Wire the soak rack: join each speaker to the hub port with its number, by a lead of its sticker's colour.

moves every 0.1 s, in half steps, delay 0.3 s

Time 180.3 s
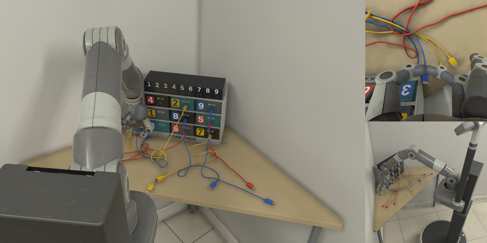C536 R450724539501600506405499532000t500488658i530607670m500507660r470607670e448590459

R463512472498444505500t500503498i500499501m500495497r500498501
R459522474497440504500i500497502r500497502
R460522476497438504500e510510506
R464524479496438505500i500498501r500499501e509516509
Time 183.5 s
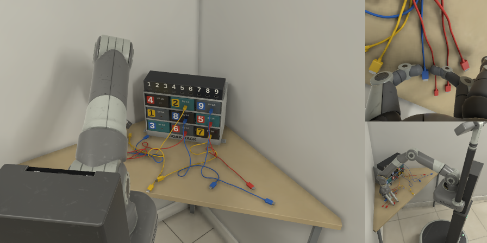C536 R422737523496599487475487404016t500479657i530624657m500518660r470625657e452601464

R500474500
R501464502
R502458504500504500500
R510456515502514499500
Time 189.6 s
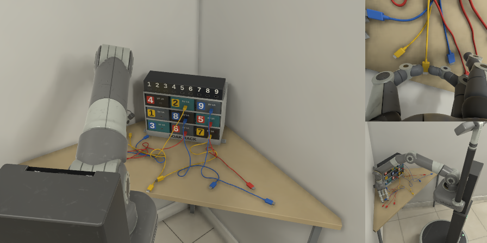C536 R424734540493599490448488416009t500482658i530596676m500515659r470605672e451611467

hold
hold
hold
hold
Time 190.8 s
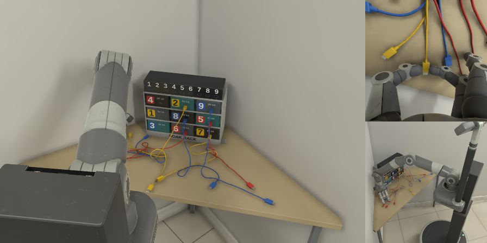C536 R423737539493599488450486414013t500480657i530596676m500517659r470605672e450614468

Rt500495501i500516490r500515489
Ri500513491r500509493
Ri500511492r500505496
Rt500497502i500508494r500505495
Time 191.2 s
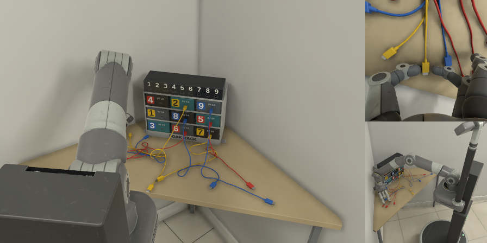C536 R423737539493599488450486415024t500475657i530612666m500522660r470617664e450614468

R500500500t500498502
R500496500i500502498
R500488500t500499502r500503497
R500476500t500500501i500502498r500503497
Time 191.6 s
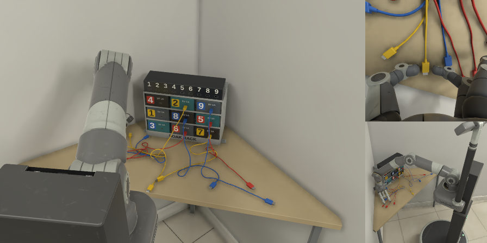C536 R423736539493599488450487415026t500473657i530624658m500523660r470621660e450613468

R502464499500502500500t500502500r500503497
R504458498501506502500
R508458494501520502500t500502499r500503497
R514458488504538503500r500506494
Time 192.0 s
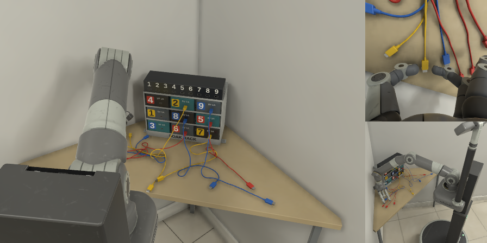C536 R423732539493599488449487415027t500472659i530622659m500523660r470619662e450610467

R521460484508554502500i500503497r500507494
R531464481509568504500e514422467
R539468484511576503500
R544470490510576502500
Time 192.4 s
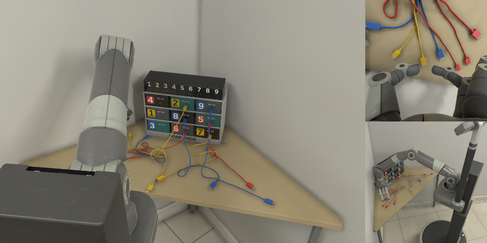C536 R426723537489599495429489431025t500474658i530623659m500523660r470619662e454597463

R549472499509576500500
R557474508510576497500
R560474515511572494500
R561474522511568494500
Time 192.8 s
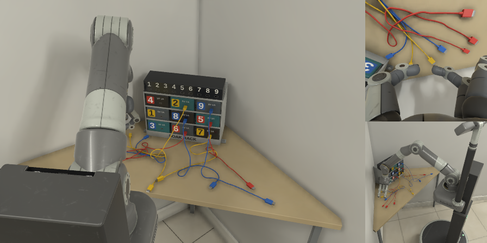C536 R435716535489599510402491481025t500474658i530622659m500523660r470624657e454582455

R557480526508562494500
R547490525505552493500
R533500519505536493500
R520512512504522495500
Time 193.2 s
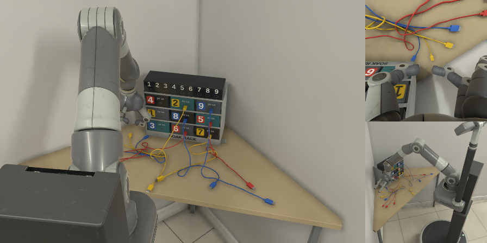C536 R449711540500598520406494532025t500474658i530622659m500523660r470624657e448578452

R512516505501510497500
hold
R500502500502500499500
hold
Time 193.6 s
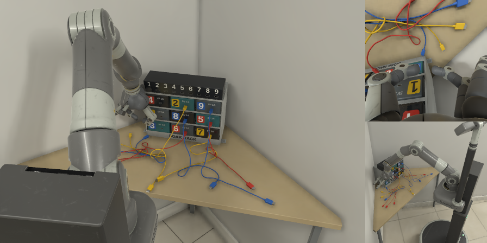C536 R454712543507597522414495550025t500474658i530622659m500523660r470624657e443580453

R499500498500500500500
R500516500t500505500i500502498m500495500
R501546502
R503568501m500496500
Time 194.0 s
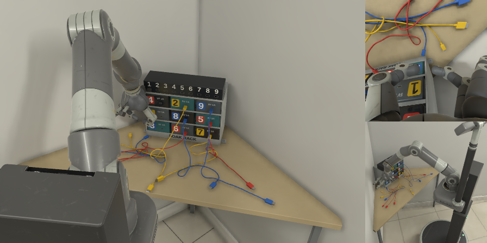C536 R454713542508597522414495551025t500474658i530622659m500523660r470624657e443580453

R501572502t500502499m500496498
R498564501t500507496i500499500m500488494r500497503
R500556500t500500499i500503497m500497499r500500499
R500544500500498500500t500505498i500501499m500492497r500497502
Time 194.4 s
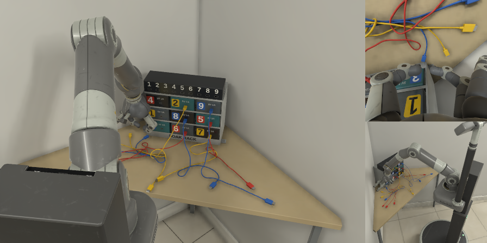C536 R454725543508597522414496551016t500479658i530621660m500518660r470624657e443589458

R500532500t500498502i500508493m500507504r500502498
R502522499i500505496m500506503
R502514499i500505496
R500510500i500502498
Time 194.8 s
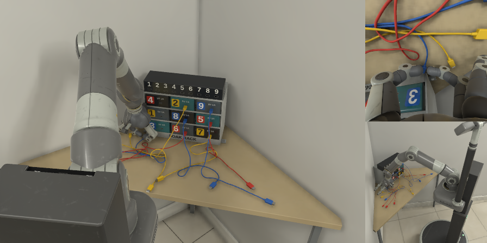C536 R454735543508597521413496550006t500482656i530619662m500511657r470622659e443594461

R500510500t500497503
Rt500496504i500502498
hold
Rt500495505
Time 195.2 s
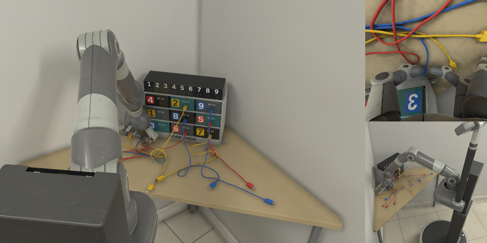C536 R454737543508597522413496550012t500482655i530622659m500518660r470625657e443596462

R498508501t500495506e492506502
R495508503t500494506
R489510506t500494506
R486512508t500494506
R484512508
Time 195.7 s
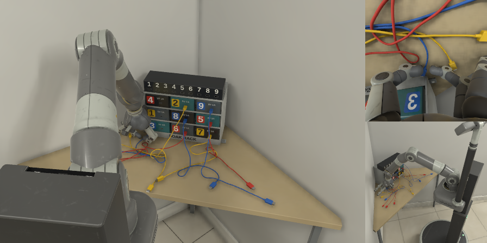C536 R454736543508597522413496550013t500481656i530623659m500518660r470625657e442596462

R485514510
Rt500497505
R489516508r500505496
Rt500498505r500506495
